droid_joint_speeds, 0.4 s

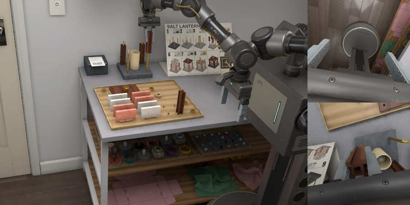R joints -37 136 -30 48 -50 89 -9, 385 -733 225, 0 26 -97, 100 -2 0, 25. L joints 161 15 -122 117 -45 56 -165, 370 112 307, 0 0 -100, 0 -100 0, 110. Torso joints 570. Base. Camera 1037 1042 982, -32 -79 -52, -94 33 8

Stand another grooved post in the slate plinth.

[0.00, -0.29, 0.45, 0.28, -0.10, -0.65, 0.09, 0.85, 0.00, 0.00, 0.00, 0.00, 0.00, 0.00, 0.00, 0.00, 0.000, 0.000, 0.000, 0.000]
